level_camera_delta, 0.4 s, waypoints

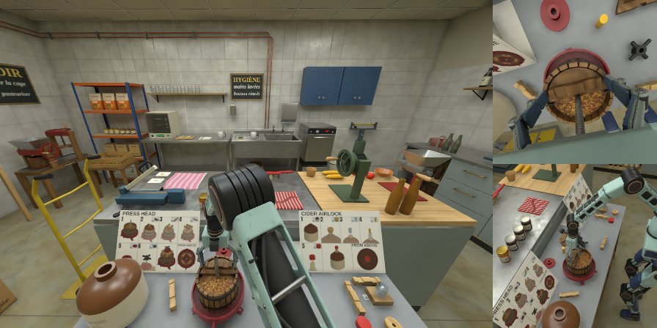R -118 653 490, 0 100 0, 100 0 -1, 125. Base. Camera 817, 0 37 93, 100 0 0

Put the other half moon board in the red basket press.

R510484507500500499500
